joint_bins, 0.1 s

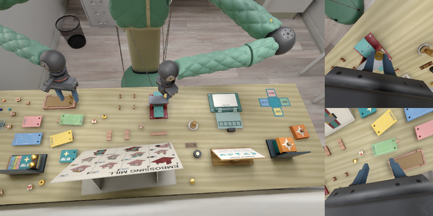R joints 69 72 -80 134 -118 82 71, 605 -342 953, 30 -6 -95, -14 -99 2, 59. L joints 79 47 -94 128 -104 85 -151, 574 129 905, 0 1 -100, 79 61 1, 24. Torso joints 697. Base. Camera 1026 57 1722, -42 5 -91, 5 100 4

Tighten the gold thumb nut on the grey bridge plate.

128 128 128 128 128 128 128 137 127 129 129 128 128 128 135 90 128 128 128 128
